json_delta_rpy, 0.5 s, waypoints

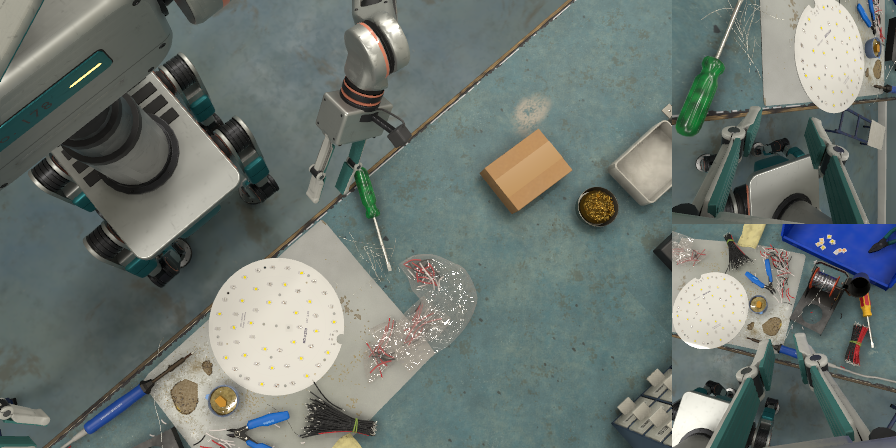R 456 -286 300, 49 22 -85, 41 -91 0, 25. L 436 244 104, 28 -59 -76, -24 -81 54, 52. Camera 600 119 1039, -11 10 -99, 66 76 0

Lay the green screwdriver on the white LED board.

{"right": {"position": {"x": 0.3, "y": -0.2, "z": -0.2}}, "left": {"position": {"x": 15.1, "y": 65.7, "z": 3.9}, "rotation": {"roll": 23.3, "pitch": -3.5, "yaw": -9.2}}}
